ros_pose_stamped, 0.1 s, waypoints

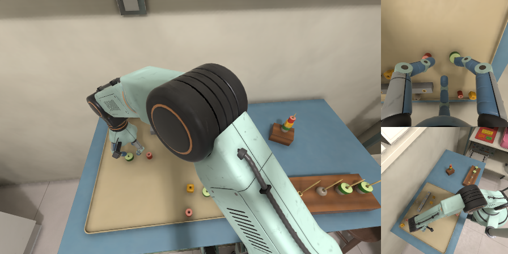R 420 390 888, -1 -1 -100, 55 84 -1, 45, tips 0 -30 147, 26 15 147, -27 15 147. Base. Camera 50 202 1469, 61 -7 -79, -11 -99 0
pose: {position: {x: 0.4198, y: 0.3899, z: 0.8877}, orientation: {x: -0.287, y: -0.958, z: 0.004, w: 0.003}}
gripper: {position: 0.0447}
thumb: {thumb_x: 0.0000, thumb_y: -0.0302, thumb_z: 0.1468}
index: {index_x: 0.0264, index_y: 0.0151, index_z: 0.1469}
middle: {middle_x: -0.0266, middle_y: 0.0148, middle_z: 0.1470}
base: {forward: 0.0000, left: 0.0000, turn_left: 0.000}

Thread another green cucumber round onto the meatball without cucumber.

pose: {position: {x: 0.4265, y: 0.4090, z: 0.8824}, orientation: {x: -0.287, y: -0.958, z: -0.002, w: 0.002}}
gripper: {position: 0.0453}
thumb: {thumb_x: 0.0000, thumb_y: -0.0305, thumb_z: 0.1468}
index: {index_x: 0.0265, index_y: 0.0151, index_z: 0.1468}
middle: {middle_x: -0.0267, middle_y: 0.0154, middle_z: 0.1472}
base: {forward: 0.0004, left: 0.0006, turn_left: 0.000}
